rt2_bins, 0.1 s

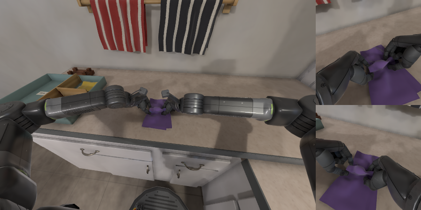R 475 39 12, -2 49 -87, 100 3 0, 4, tips 17 34 121, 17 63 123, 6 44 70, -10 40 62, -21 40 55. L 472 113 14, 1 -44 -90, -100 -3 1, 7, tips 16 -31 124, 16 -63 124, 6 -43 72, -10 -41 64, -21 -39 57. Base. Head 8 42. Camera 91 12 431, 71 10 -69, 14 -99 0

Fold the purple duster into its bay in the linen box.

0 128 128 128 128 128 128 232 128 127 129 128 129 129 128 128 127 128 128 127 128 128 128 127 128 128 128 128 128 182 128 131 128 128 125 128 128 128 128 128 128 129 128 128 128 128 128 128 128 128
